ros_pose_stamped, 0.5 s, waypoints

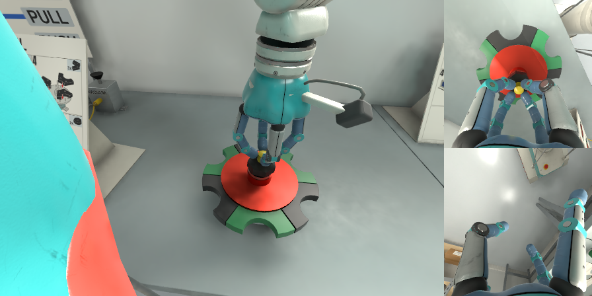R 281 -391 144, 1 -1 -100, 94 33 1, 46, tips 0 -29 123, 93 0 111, 0 29 123, -96 0 109. L 324 193 134, 0 0 -100, -66 -76 0, 17, tips 0 15 122, 15 0 121, 0 -15 122, -15 0 122. Base. Head 50 42. Camera 130 64 340, 48 57 -66, 76 -64 0
right_pose: {position: {x: 0.2814, y: -0.3910, z: 0.1438}, orientation: {x: 0.579, y: 0.815, z: 0.000, w: 0.004}}
right_gripper: {position: 0.0456}
right_thumb: {thumb_x: 0.0000, thumb_y: -0.0295, thumb_z: 0.1229}
right_index: {index_x: 0.0931, index_y: 0.0000, index_z: 0.1113}
right_middle: {middle_x: 0.0000, middle_y: 0.0295, middle_z: 0.1227}
right_ring: {ring_x: -0.0959, ring_y: 0.0000, ring_z: 0.1088}
left_pose: {position: {x: 0.3236, y: 0.1927, z: 0.1338}, orientation: {x: -0.937, y: 0.350, z: 0.000, w: 0.002}}
left_gripper: {position: 0.0172}
left_thumb: {thumb_x: 0.0000, thumb_y: 0.0155, thumb_z: 0.1222}
left_index: {index_x: 0.0146, index_y: 0.0000, index_z: 0.1212}
left_middle: {middle_x: 0.0000, middle_y: -0.0152, middle_z: 0.1218}
left_ring: {ring_x: -0.0155, ring_y: 0.0000, ring_z: 0.1220}
base: {forward: 0.0000, left: 0.0000, turn_left: 0.000}
head: {pan: 0.870, tilt: 0.727}

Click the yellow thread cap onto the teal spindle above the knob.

right_pose: {position: {x: 0.2817, y: -0.3910, z: 0.1435}, orientation: {x: 0.579, y: 0.816, z: -0.004, w: 0.005}}
right_gripper: {position: 0.0452}
right_index: {index_x: 0.0960, index_y: 0.0000, index_z: 0.1085}
right_ring: {ring_x: -0.0962, ring_y: 0.0000, ring_z: 0.1085}
left_pose: {position: {x: 0.3224, y: 0.1924, z: 0.1342}, orientation: {x: -0.935, y: 0.354, z: 0.000, w: 0.002}}
left_gripper: {position: 0.0279}
left_thumb: {thumb_x: 0.0000, thumb_y: 0.0206, thumb_z: 0.1227}
left_index: {index_x: 0.0207, index_y: 0.0000, index_z: 0.1229}
left_middle: {middle_x: 0.0000, middle_y: -0.0202, middle_z: 0.1228}
left_ring: {ring_x: -0.0207, ring_y: 0.0000, ring_z: 0.1226}
base: {forward: -0.0004, left: 0.0001, turn_left: -0.001}
